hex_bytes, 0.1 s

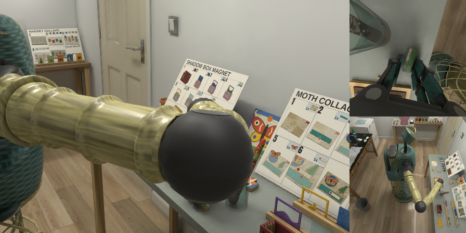R 73 527 877, -1 100 0, -92 -1 -39, 32. Camera 1355, 0 33 95, 100 -1 0

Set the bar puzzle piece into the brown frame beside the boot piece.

7FF7FE80C800800800B7E
